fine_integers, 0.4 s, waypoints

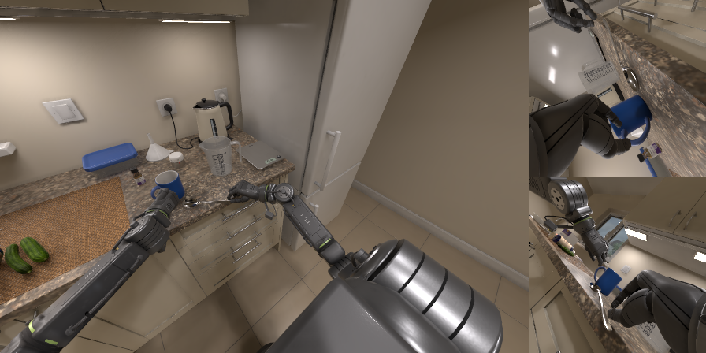R 548 -228 30, 54 47 -69, 53 45 72, 0, tips 13 32 104, 14 47 105, 5 37 62, -9 34 56, -18 33 50. L 648 -24 77, 90 27 -33, -29 96 0, 12, tips 13 -22 104, 13 -57 106, 5 -36 63, -8 -33 55, -18 -33 50. Camera 121 -53 518, 60 -47 -65, -61 -79 0
54771,-22783,2984,10933,23869,10174,0,1261,3225,10433,1368,4669,10515,530,3656,6241,-870,3360,5567,-1812,3285,5006,64759,-2419,7738,-2758,18921,1953,1194,1280,-2213,10418,1253,-5692,10562,536,-3641,6272,-847,-3336,5547,-1767,-3303,4971

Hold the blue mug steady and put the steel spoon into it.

54788,-22743,2967,11034,23922,9994,53,1267,3138,10356,1363,4684,10519,550,3657,6231,-882,3373,5571,-1799,3288,5045,64719,-2359,7751,-2778,19005,1956,1183,1283,-2195,10420,1323,-5647,10491,451,-3644,6234,-862,-3350,5540,-1821,-3308,5054
